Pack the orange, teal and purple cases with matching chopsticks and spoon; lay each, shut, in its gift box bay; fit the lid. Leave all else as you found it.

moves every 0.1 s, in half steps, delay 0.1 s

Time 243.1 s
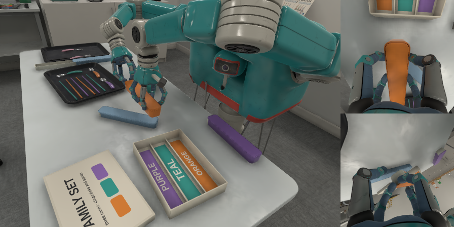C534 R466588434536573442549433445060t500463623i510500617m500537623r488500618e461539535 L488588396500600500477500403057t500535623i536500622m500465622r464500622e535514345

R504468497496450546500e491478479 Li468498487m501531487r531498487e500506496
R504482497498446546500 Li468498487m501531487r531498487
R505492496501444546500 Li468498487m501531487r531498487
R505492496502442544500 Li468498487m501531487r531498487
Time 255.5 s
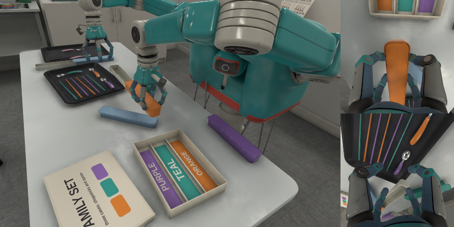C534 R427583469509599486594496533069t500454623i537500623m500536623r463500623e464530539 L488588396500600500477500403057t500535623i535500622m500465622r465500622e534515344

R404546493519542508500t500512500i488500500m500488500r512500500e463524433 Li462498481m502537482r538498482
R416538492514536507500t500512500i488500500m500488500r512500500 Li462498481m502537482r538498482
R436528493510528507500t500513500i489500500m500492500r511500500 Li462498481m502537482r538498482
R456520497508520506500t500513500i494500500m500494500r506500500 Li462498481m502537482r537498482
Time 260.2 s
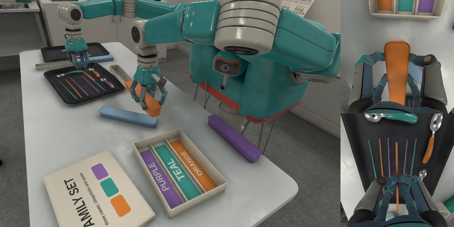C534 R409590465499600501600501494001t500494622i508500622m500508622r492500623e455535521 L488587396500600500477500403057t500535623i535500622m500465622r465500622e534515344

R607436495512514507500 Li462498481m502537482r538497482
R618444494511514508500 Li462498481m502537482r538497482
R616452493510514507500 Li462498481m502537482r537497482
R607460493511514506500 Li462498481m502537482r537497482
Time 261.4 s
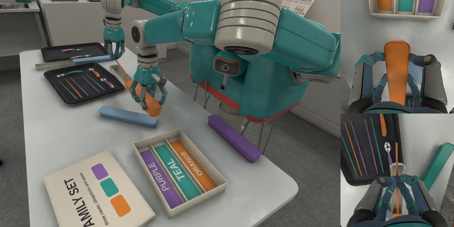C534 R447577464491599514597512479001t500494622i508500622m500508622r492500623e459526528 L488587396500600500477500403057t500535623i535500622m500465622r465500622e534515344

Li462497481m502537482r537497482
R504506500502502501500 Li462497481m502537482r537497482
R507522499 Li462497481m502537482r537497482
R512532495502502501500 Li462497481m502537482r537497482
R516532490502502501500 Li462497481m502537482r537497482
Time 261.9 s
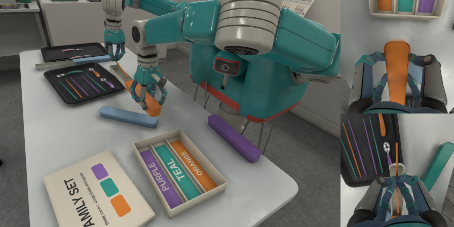C534 R448579464491598515597513478001t500494622i508500622m500508622r492500623e459527528 L488587396500600500477500403057t500535623i535500622m500465622r465500622e534515344

R520524483 Li462497481m502537482r537497482
R521512477502500501500e488502471 Li462497481m502537482r537497482
R519502472 Li462497481m502537482r537497482
R520498470502500501500 Li462497481m502537482r538497482
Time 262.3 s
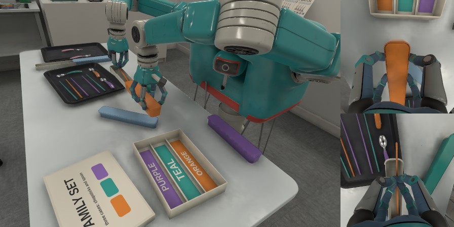C534 R451585460490598517597513478001t500494622i508500622m500508622r492500623e457529524 L488587396500600500477500403057t500535623i535500622m500465622r465500622e534515344

R519500472 Li462497481m502537482r538497482
R518500474504500502500 Li462497481m502537482r538497482
R515498481 Li462497481m502537482r538497482
R507496490 Li462497481m502537482r538497482
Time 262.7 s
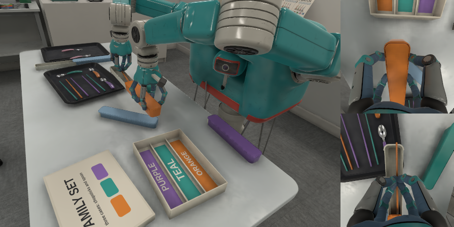C534 R455586454489598518596515478001t500494623i508500622m500508622r492500623e454530516 L488588396500600500477500403057t500535623i535500622m500465622r465500622e534515345

L502496501502500501500i462497481m502537482r537497482
R502498501 Li462497481m502537482r537497482
Li462497481m502537482r538497482
Li462497481m502537482r538497482
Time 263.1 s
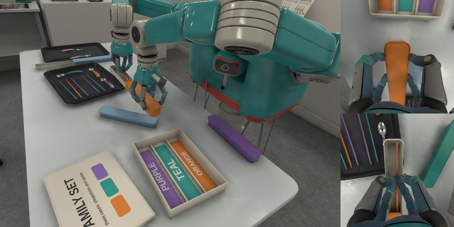C534 R456586452489598519596515478001t500494623i508500622m500508622r492500623e454530515 L488587396500600500477500403057t500535623i535500622m500465622r465500622e534515344

Li462497481m502537482r538497482
Rt500512492i483500489m500483489r519500487 Li462497481m502537482r538497482
Rt500503496i493500495m500493495r509500493 Li462497481m502537482r537497482
Rt500493500i505500500m500505500r496500499 Li462497481m502537482r537497482
Rt500490501i510500501m500509501r491500500 Li462497481m502537482r537497482
Rt500490502i510500502m500510502r490500501 Li462497481m502537482r537497482
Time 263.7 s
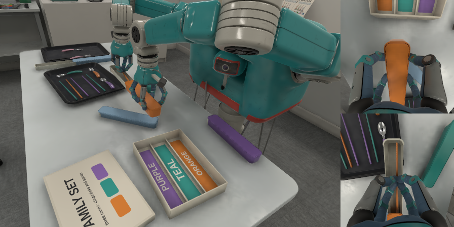C534 R456586453489598519596515478003t500492622i508500621m500508621r491500622e454530515 L488588396500600500477500403057t500535623i535500622m500465622r465500622e534515344

Ri507500502m500507502r493500502 Li462497481m502537482r538497482
Rt500498500i503500501m500503501r497500501 Li462497481m502537482r537497482
Li462497481m502537482r537497482
R502484501 Li462497481m502537482r537497482
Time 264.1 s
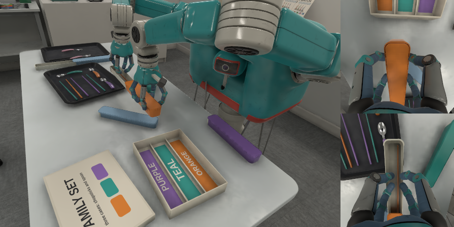C534 R456586453489598519596515478021t500483623i517500623m500517623r483500623e454530514 L488588396500600500477500403057t500535623i535500622m500465622r465500622e534515344

R502460501 Li462497481m502537482r537497482
R502450501 Li462497481m502537482r537497482
R502458501 Li462497481m502537482r537497482
R487474502498500499500 Li462497481m502537482r537497482
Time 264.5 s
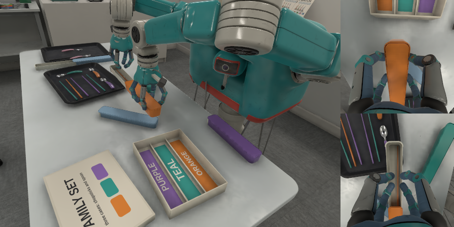C534 R456579452489598519596515478021t500483623i517500623m500517623r483500623e454527515 L488587396500600500477500403057t500535623i535500622m500465622r465500622e534515344

R468488506496498498500 Li462497481m502537482r537497482
R440504511495496497500 Li462497481m502537482r537497482
R411522514494496495500 Li462497481m502537482r537497482
R390536519492494494500 Li462497481m502537482r537497482
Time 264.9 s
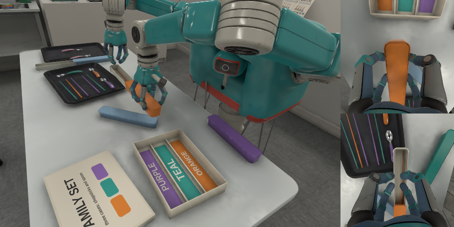C534 R449577453490598516597513479021t500483623i517500623m500517623r483500623e455527517 L488587396500600500477500403057t500535623i535500622m500465622r465500622e534515344

R381542521489492494500 Li462497481m502537482r537497482
R378542522488494496500e497522501 Li462497481m502537482r537497482
R379542520488494496500 Li462497481m502537482r537497482
R383540520490492497500 Li462497481m502537482r537497482
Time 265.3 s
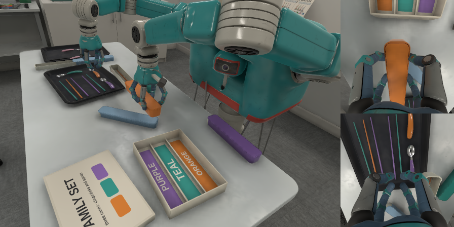C534 R423586457496600509598506482021t500483623i517500623m500517623r483500623e454532519 L488587396500600500477500403057t500535623i535500622m500465622r465500622e534515344

R391538518491492495500 Li462497481m502537482r537497482
R411530514492494498500 Li462497481m502537482r537497482
R441520510494496499500 Li462497481m502537482r537497482
R466508505 Li462497481m502537482r537497482
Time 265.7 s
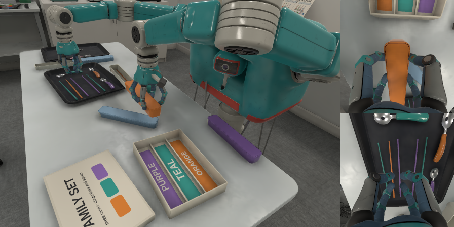C534 R400595460500600502599500487021t500483623i517500623m500517623r483500623e452539510 L488588396500600500477500403057t500535623i535500622m500465622r465500622e534515344

R484502501 Li462497481m502537482r537497482
R494498499499500502500 Li462497481m502537482r537497482
Li462497481m502537482r537497482
R502496501 Li462497481m502537482r537497482
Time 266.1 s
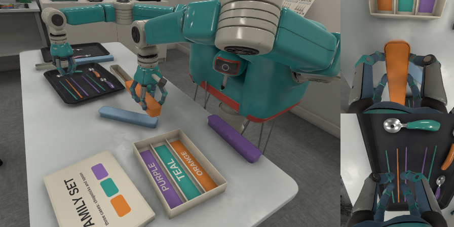C534 R394597461500600500599500488021t500483623i517500623m500517623r483500623e451541506 L488587396500600500477500403057t500535623i535500622m500465622r465500622e534515344

Li462497481m502537482r537497482
Li462497481m502537482r537497482
R506508497 Li462497481m502537482r537497482
R512528490500496500500 Li462497481m502537482r537497482
R513542489 Li462497481m502537482r537497482
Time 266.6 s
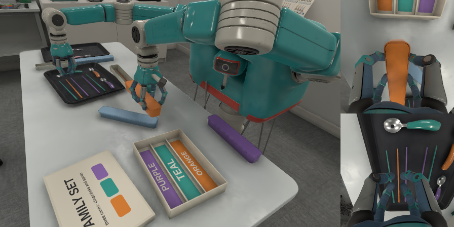C534 R395597460500600500599500488021t500483623i517500623m500517623r483500623e451541507 L488587396500600500477500403057t500535623i535500622m500465622r465500622e534515344

R512546490500496500500 Li462497481m502537482r537497482
R509540491 Li462497481m502537482r537497482
R506530497 Li462497481m502537482r537497482
R502516501 Li462497481m502537482r537497482
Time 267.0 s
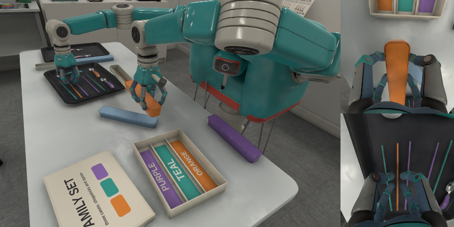C534 R397607458500600500600500491021t500483623i517500623m500517623r483500623e451546506 L488588396500600500477500403057t500535623i535500622m500465622r465500622e534515344

R502506501 Li462497481m502537482r537497482
Li462497481m502537482r537497482
Li462497481m502537482r537497482
Li462497481m502537482r537497482
Rt500505500i495500500m500495500r505500500 Li462497481m502537482r537497482
Li462497481m502537482r537497482
